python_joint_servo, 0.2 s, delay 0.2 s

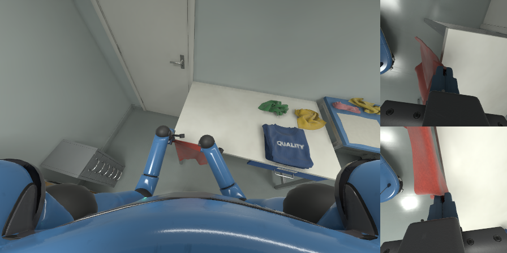R joints -24 -5 109 -12 -89 -53, 446 -103 971, 31 -9 -95, 92 -24 32, 5. L joints -12 1 102 1 -84 88, 505 122 970, 32 -8 -94, 91 -24 33, 4. Torso joints 844. Base. Head 0 57. Camera 100 0 1756, 54 0 -84, 0 -100 0
right.servo_j([-0.421, -0.084, 1.894, -0.208, -1.551, -0.921])
right.gripper.move(0.005)
left.servo_j([-0.210, 0.017, 1.778, 0.016, -1.459, 1.529])
left.gripper.move(0.004)
torso.move(0.844)
base.move(0.000, 0.000, 0.000)
head.move(0.000, 1.000)

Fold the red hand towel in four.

right.servo_j([-0.394, -0.062, 1.803, -0.163, -1.525, -0.934])
right.gripper.move(0.003)
left.servo_j([-0.209, 0.050, 1.677, 0.016, -1.457, 1.529])
left.gripper.move(0.002)
head.move(0.003, 1.000)
